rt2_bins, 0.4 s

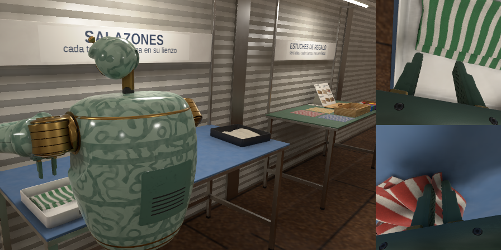R 666 -202 17, 43 20 -88, -43 90 0, 11. L 445 143 138, 0 0 -100, 5 -100 0, 42. Base. Camera -808 509 643, 72 -65 -24, -66 -75 2

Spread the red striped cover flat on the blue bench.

0 130 123 128 127 127 128 242 128 128 128 128 128 128 157 128 128 128
